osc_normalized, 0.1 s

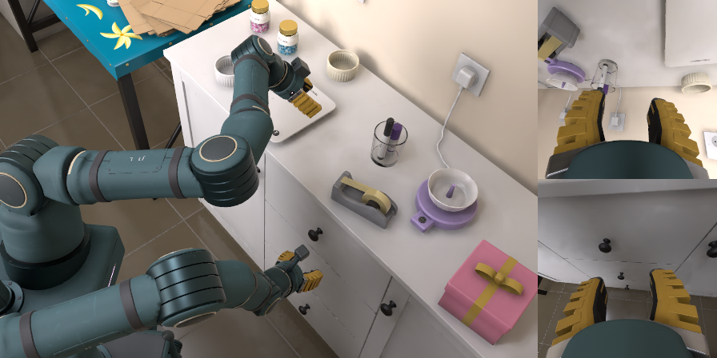R 562 230 171, 42 66 -62, 85 -53 1, 52. L 543 542 407, 64 21 -74, -33 94 -2, 52. Camera 538 -372 1310, -6 60 -80, 99 11 1

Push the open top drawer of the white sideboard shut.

done
